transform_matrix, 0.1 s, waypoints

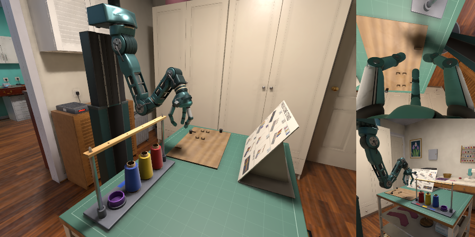R 435 3 160, -5 -2 -100, -96 27 4, 42, tips 0 -34 152, 24 14 152, -23 13 153. Base. Camera 838 -670 452, -50 80 -32, 85 53 0
matrix: -0.264 -0.963 -0.051 0.435 -0.964 0.266 -0.023 0.003 0.035 0.043 -0.998 0.160; gripper: 0.042; thumb: 0.000 -0.034 0.152; index: 0.024 0.014 0.152; middle: -0.023 0.013 0.153
base: 0.000 0.000 0.000

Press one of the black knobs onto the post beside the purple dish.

matrix: -0.056 -0.997 -0.056 0.417 -0.998 0.058 -0.024 0.074 0.027 0.054 -0.998 0.137; gripper: 0.029; thumb: 0.000 -0.027 0.150; index: 0.014 0.008 0.149; middle: -0.014 0.008 0.150
base: 0.001 0.000 0.000
